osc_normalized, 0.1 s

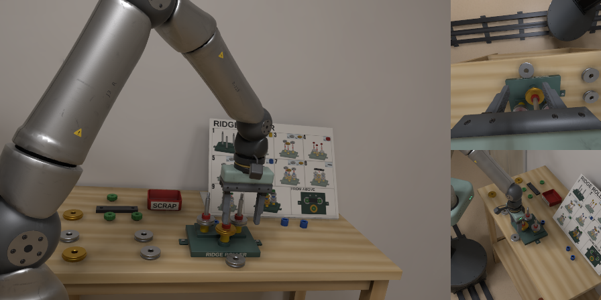R 507 -86 951, 2 1 -100, -72 70 0, 64. Base. Camera -213 -494 1319, 81 53 -25, 57 -81 12

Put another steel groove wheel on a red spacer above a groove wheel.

[-0.012, -0.007, -0.105, 0.000, 0.000, 0.000, -0.16, 0.000, 0.000, 0.000]
